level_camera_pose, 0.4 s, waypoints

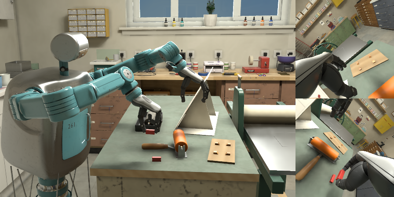R 7 390 1155, -1 100 0, 99 1 -17, 18, tips 16 23 124, 15 66 126, 7 45 62. L 188 311 1308, 0 100 0, -100 0 2, 68, tips 15 -5 125, 21 -88 126, 4 -88 126. Base. Camera 511, 0 23 97, 100 1 0
R502597539499600500599501483018t500500500i500500500m500500500 L547578577500600500400500502068t500500500i500500500m500500500 B500500500

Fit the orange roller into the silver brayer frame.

R525604541500600500600500494003t500512497i502486496 L556565586500600500400500503068
